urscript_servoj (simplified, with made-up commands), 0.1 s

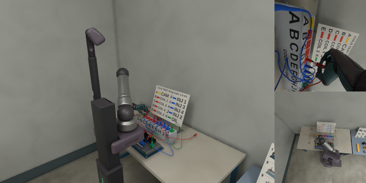R joints -58 54 0 102 98 -69 -99, 453 236 178, 29 -84 -46, 94 33 0, 1, tips 18 35 106, 19 56 108, 7 45 63, -10 43 56, -22 42 51. Torso joints 806. Base. Camera -483 -868 903, 57 76 -32, 79 -61 -4
servoj([-1.0153, 0.9434, -0.0059, 1.7715, 1.7119, -1.2100, -1.7209])
rq_move(251)
set_thumb([0.018, 0.035, 0.106])
set_index([0.019, 0.056, 0.108])
set_middle([0.007, 0.045, 0.063])
set_ring([-0.010, 0.043, 0.056])
set_little([-0.022, 0.042, 0.051])
set_torso([0.806])
set_base([0.000, 0.000, 0.0000])

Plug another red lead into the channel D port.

servoj([-0.9588, 1.0435, -0.0327, 1.6497, 1.6694, -1.1685, -1.7552])
rq_move(255)
set_thumb([0.021, 0.052, 0.095])
set_index([0.022, 0.039, 0.097])
set_middle([0.007, 0.045, 0.062])
set_ring([-0.010, 0.043, 0.055])
